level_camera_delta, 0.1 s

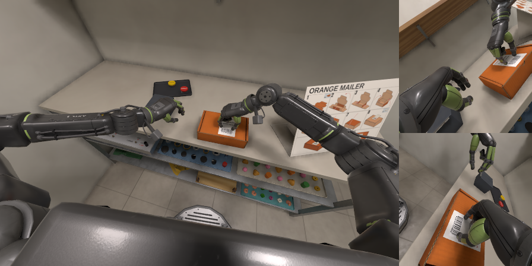R 127 474 385, 0 100 1, -95 0 32, 23, tips 15 20 125, 16 73 125, 7 43 74, -10 40 66, -21 39 59. L -91 418 398, 32 87 38, -54 50 -68, 20, tips 15 -29 124, 24 -64 125, 6 -65 125, -10 -40 66, -22 -39 60. Base. Head 8 54. Camera 1413, 0 81 59, 100 0 0

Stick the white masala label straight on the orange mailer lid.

R500504499500500500500t500500500i499502499m500500499r500500500l500500500 L500500500500500500501t500500500r500500500l501500499 B500500500
